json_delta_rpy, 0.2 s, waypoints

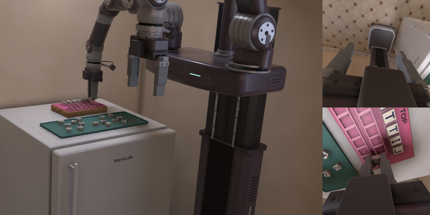R 26 -677 72, 0 0 -100, -15 -99 0, 20. L 391 134 321, 0 0 -100, 0 -100 0, 94. Base. Camera 1075 960 554, -65 -72 -26, -76 65 8

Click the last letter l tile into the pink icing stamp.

{"right": {"position": {"x": 6.5, "y": -12.2, "z": -2.2}, "rotation": {"roll": 0.1, "pitch": 0.0, "yaw": 10.5}, "grip": 0.00}, "left": {"position": {"x": -0.1, "y": 0.1, "z": 0.0}}}
